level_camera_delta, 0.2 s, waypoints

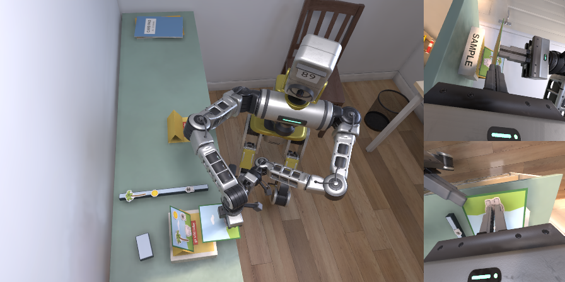R 121 1025 342, 1 100 0, 22 0 -98, 6. L 144 1043 413, -61 0 -79, 0 -100 0, 0. Base. Camera 1142, 5 83 56, 100 -6 0

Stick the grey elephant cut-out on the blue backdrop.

R504505500500500500502 L500500500500500500499 B500500500
